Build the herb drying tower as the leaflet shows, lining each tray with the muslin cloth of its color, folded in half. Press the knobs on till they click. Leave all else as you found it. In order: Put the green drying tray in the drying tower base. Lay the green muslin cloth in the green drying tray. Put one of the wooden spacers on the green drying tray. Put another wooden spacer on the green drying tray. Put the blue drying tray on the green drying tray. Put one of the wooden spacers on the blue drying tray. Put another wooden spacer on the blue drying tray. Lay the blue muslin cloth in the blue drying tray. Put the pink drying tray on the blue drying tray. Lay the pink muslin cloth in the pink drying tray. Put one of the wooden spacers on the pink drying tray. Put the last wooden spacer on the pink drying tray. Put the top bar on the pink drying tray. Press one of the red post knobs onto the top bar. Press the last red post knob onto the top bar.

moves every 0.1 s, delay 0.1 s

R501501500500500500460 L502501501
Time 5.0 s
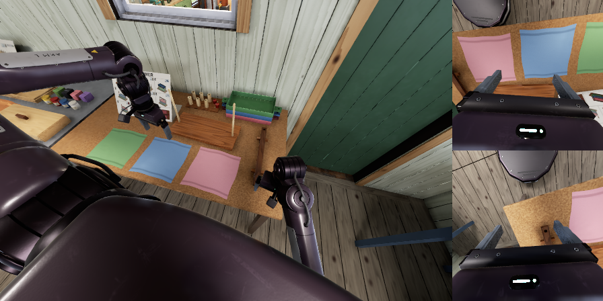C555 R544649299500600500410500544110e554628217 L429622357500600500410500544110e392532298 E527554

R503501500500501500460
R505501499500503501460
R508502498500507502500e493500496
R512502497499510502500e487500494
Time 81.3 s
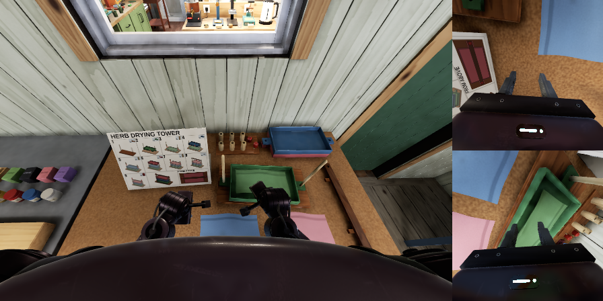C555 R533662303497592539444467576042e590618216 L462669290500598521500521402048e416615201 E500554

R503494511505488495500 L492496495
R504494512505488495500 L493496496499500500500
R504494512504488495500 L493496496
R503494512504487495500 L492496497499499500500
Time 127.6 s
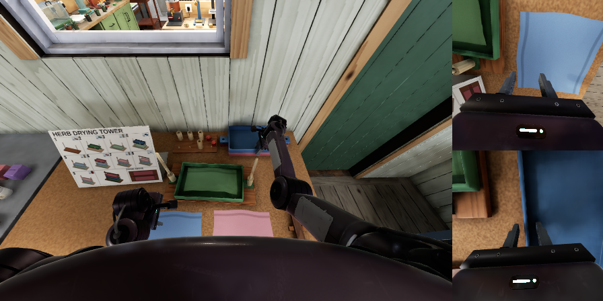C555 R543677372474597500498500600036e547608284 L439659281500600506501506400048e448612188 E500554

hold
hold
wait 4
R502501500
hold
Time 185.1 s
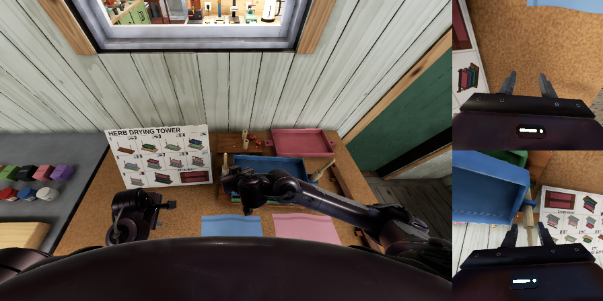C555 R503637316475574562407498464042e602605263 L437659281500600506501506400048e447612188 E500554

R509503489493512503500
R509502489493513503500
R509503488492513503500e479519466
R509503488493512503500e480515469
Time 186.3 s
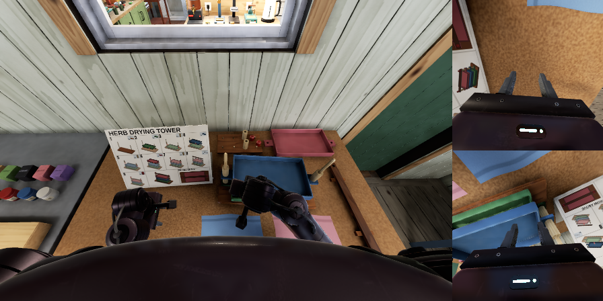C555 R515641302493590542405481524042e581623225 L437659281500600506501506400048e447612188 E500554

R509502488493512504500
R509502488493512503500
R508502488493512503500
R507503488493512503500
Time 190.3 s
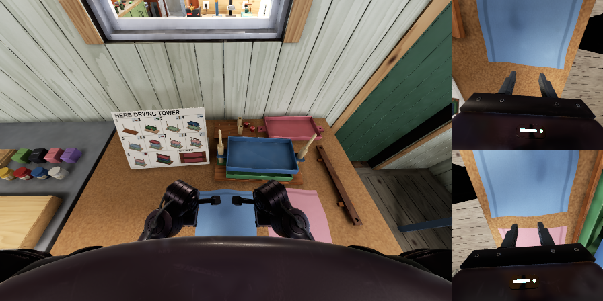C555 R530656281500600500500500600042e571620203 L471656281500600500501500400048e426620205 E500554

hold
hold
R501499498
hold
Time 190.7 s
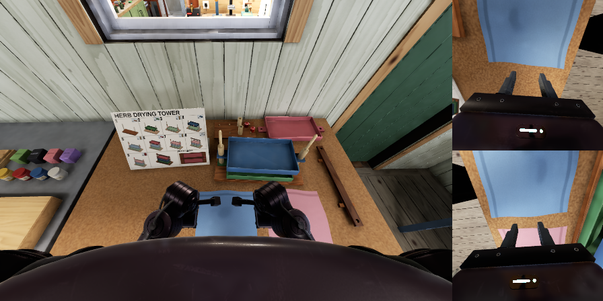C555 R530656281500600500500500600042e572619203 L471656280500600500501500400048e425619205 E500554

hold
hold
R500502499500500500506 L500502499
R500505499 L500505499
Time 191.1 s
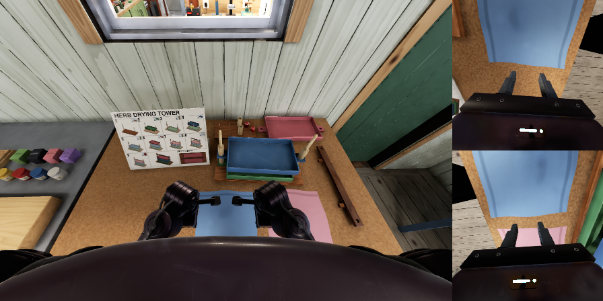C555 R530656281500600500500500600042e572619203 L471656280500600500501500400048e425619205 E500554

R500510499 L500510499
R500514499 L501514499
R501518499 L501518500
R501521500 L500520500
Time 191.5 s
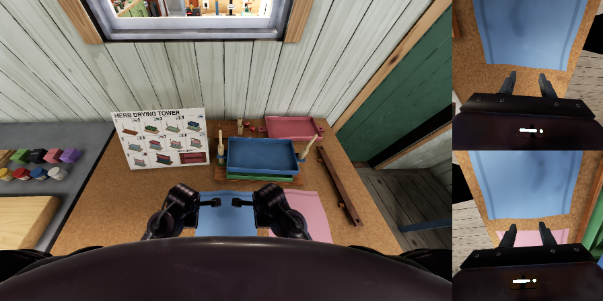C555 R530661281500600500500500600048e572619203 L471661281500600500501500400048e425619204 E500554

R500522500 L500521500
R500521499 L501522500
R500521499 L501522499
R500521500 L501521499
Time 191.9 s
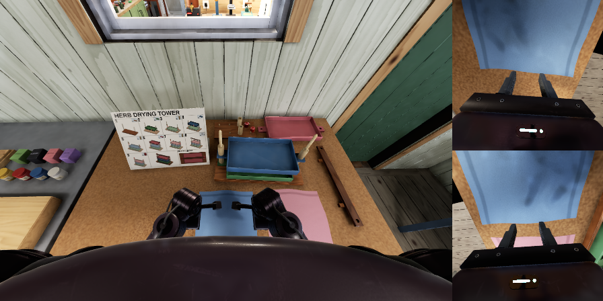C555 R530671281500600500500500600048e573618202 L471671281500600500501500400048e425619204 E500554

R500519500 L500518500
R500515500 L500515500
R500510500 L500511500
R500507499 L500506499
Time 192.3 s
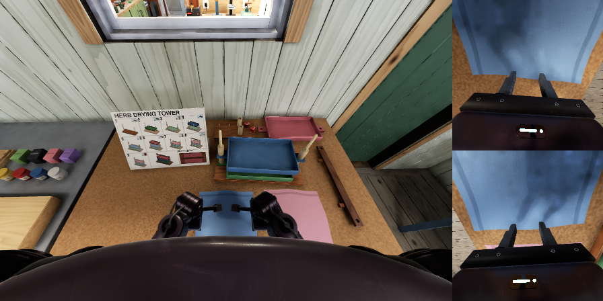C555 R530679281500600500500500600048e574619203 L471679281500600500501500400048e425619204 E500554

L500503499
hold
hold
hold
R500502499 L500501499500501500500
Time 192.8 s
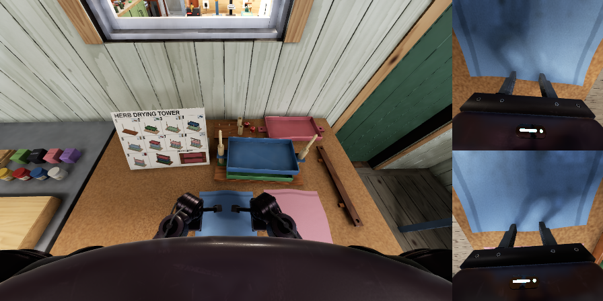C555 R530680281500600500500500600048e574619203 L471680281500600500501500400048e425619204 E500554

R500504499 L500503499
R500504500 L501504499
R501504500 L501503499
L500502499
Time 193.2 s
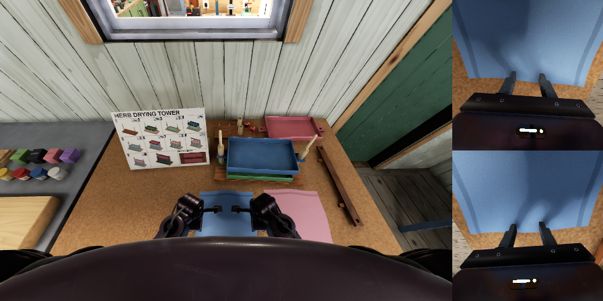C555 R530682281500600500499500600047e574619203 L471682281500600500500500400048e426619204 E500554

hold
hold
R500502500500500500497 L500501499500500500497
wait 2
R500502500501500500496 L500501499500500500496
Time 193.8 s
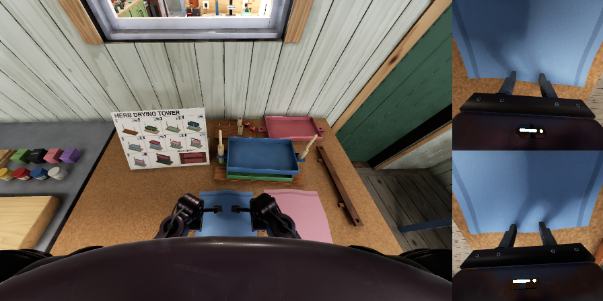C555 R530682281500600500500500600048e574619203 L471682281500600500500500400048e426619204 E500554

R500502499501500500509 L500501499500500500509
R501502500500500501497 L500501500500500500497
hold
L500501500500500500497
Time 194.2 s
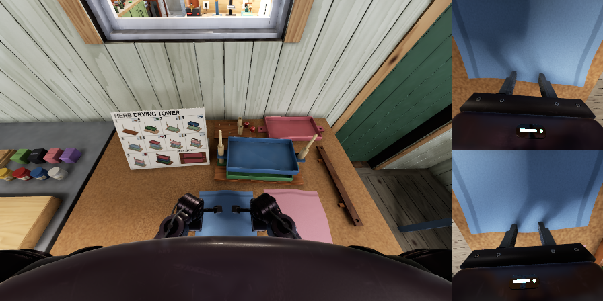C555 R530682282499600500500500600046e574619203 L471682281500600500500500400047e426619204 E500554

R500502499500500499497
L500501499500500500497
R500502499500500500497
hold
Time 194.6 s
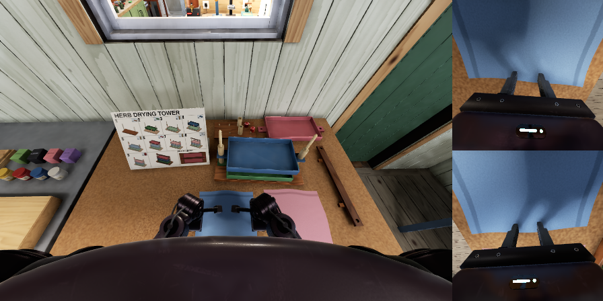C555 R530682281500600500500500600037e574619203 L471682281500600500500500400044e426619204 E500554

R500502499500500500497 L500501500500500500497
hold
R500502499500500500497 L500501500500500500497
hold
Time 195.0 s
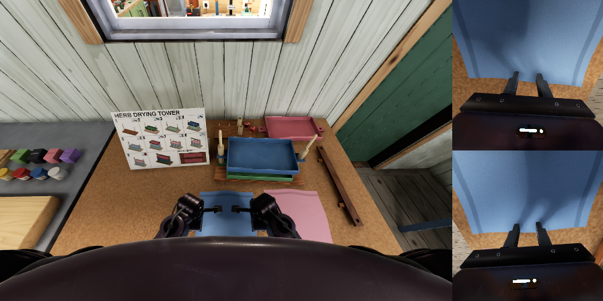C555 R530682282500600500500500600034e574619203 L471682281500600500500500400037e426619204 E500554

R500502499500500500497 L500501499500500500497
hold
R500502499500500500497 L500501499500500500497
hold
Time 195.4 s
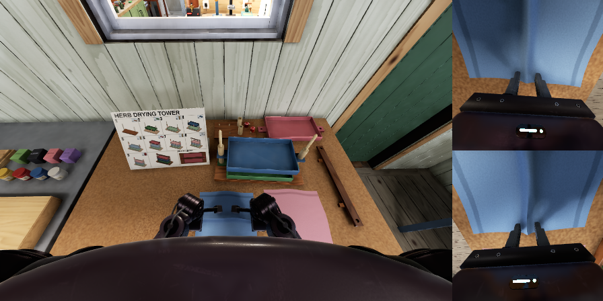C555 R530682281500600500499500600029e574619203 L471682281500600500500500400031e426619204 E500554

R501502499500500500497 L500501500500500500497
hold
R500502500500500500497 L500501499500500500497
hold
